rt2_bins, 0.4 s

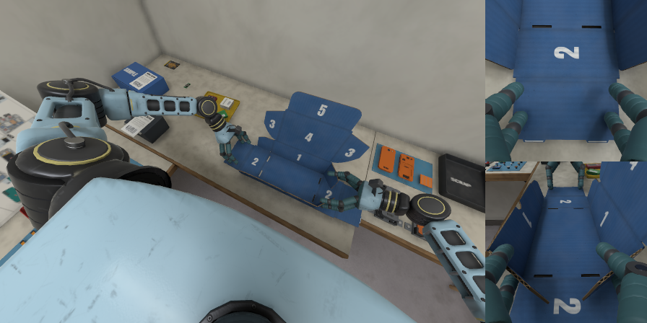R 396 -147 76, 1 88 -47, 100 -1 0, 87, tips 19 -63 130, 19 41 135, -19 61 131, -19 -64 130. L 399 206 27, 0 -57 -82, -100 0 0, 90, tips 19 53 131, 19 -53 131, -19 -53 131, -19 53 131. Base. Head 29 63. Camera 104 28 600, 40 22 -89, 48 -88 0

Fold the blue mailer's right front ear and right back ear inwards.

0 129 133 129 128 128 128 0 128 121 126 128 152 125 128 139 125 128 118 125 128 128 128 128 128 128 49 128 128 128 128 128 128 128 128 128 128 128 128 128 128 128 128 128
